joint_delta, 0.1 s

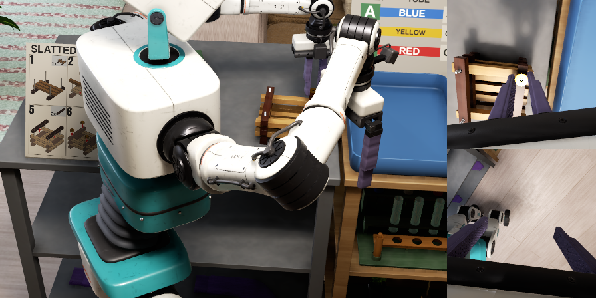R joints 1 119 34 118 -48 103 -139, 293 -329 1187, 0 0 -100, 0 -100 0, 128. L joints 87 26 -90 52 -91 87 95, 615 248 918, 0 0 -100, 94 -35 0, 23. Torso joints 385. Base. Camera -392 -1202 2033, 36 71 -60, 89 -45 0

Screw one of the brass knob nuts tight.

R496503501498500498499500 L491496498492498491271477 B500500500
